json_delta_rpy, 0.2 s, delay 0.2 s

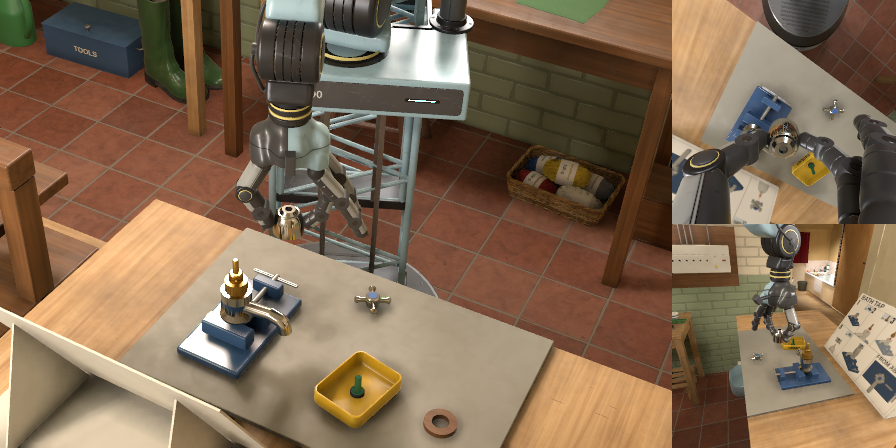R 624 -59 190, 1 0 -100, -10 100 0, 37, tips 0 -32 175, 30 99 175, 0 29 177, -30 105 171. Base. Camera 1825 45 1144, -78 -2 -63, -6 100 4

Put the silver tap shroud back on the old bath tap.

{"arm": {"position": {"x": 21.4, "y": -21.3, "z": 12.2}, "rotation": {"roll": 0.1, "pitch": 0.1, "yaw": 17.6}, "grip": 0.15, "thumb": {"thumb_x": 0.0, "thumb_y": -1.0, "thumb_z": 0.2}, "index": {"index_x": 0.0, "index_y": -2.0, "index_z": 0.7}, "middle": {"middle_x": 0.0, "middle_y": 1.0, "middle_z": 0.0}, "ring": {"ring_x": 0.0, "ring_y": -2.0, "ring_z": 1.0}}}
